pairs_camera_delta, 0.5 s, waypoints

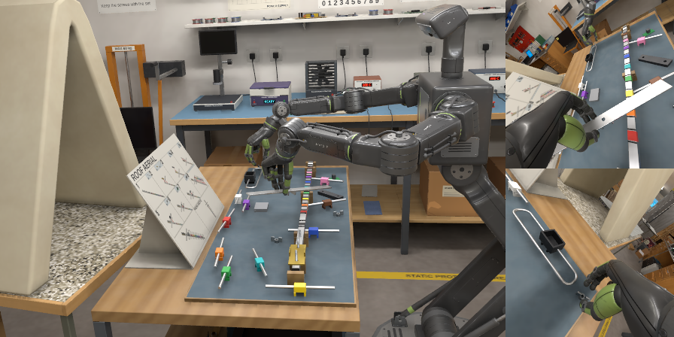R 24 -29 2126, 5 95 31, -97 12 -20, 25, tips 15 27 125, 23 66 126, 6 67 125, -10 40 66, -21 39 60. L 87 60 1576, 5 95 31, 42 26 -87, 19, tips 15 -29 124, 23 -63 126, 6 -63 125, -10 -42 56, -22 -42 51. Base. Camera 683, -5 -95 -31

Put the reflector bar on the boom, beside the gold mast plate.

R: position x=+0 y=+0 z=+0 rotation rx=-0.1 ry=+0.0 rz=+0.0 grip=+1 thumb thumb_x=+0 thumb_y=+0 thumb_z=+0 index index_x=+0 index_y=+0 index_z=+0 middle middle_x=+0 middle_y=+0 middle_z=+0 ring ring_x=+0 ring_y=+0 ring_z=+0 little little_x=+0 little_y=+0 little_z=-1 | L: position x=+8 y=+55 z=-135 rotation rx=+1.3 ry=+25.1 rz=+7.7 grip=-15 thumb thumb_x=+2 thumb_y=-20 thumb_z=-7 index index_x=-1 index_y=+12 index_z=-4 middle middle_x=-1 middle_y=+7 middle_z=-3 ring ring_x=+0 ring_y=+0 ring_z=+1 little little_x=+0 little_y=+0 little_z=+0 | base forward=+0 left=+0 turn_left=+0.0
